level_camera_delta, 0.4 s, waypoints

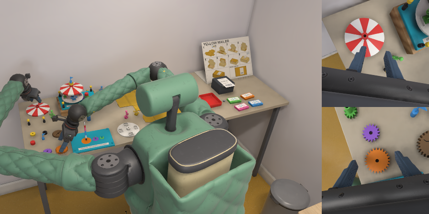R -448 1112 1194, -45 88 -14, -29 0 96, 82. L -658 1040 1474, 11 86 49, 98 0 -20, 40. Camera 1155, 4 58 82, 100 -6 0

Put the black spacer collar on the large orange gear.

R500513501 L502489490496495501500
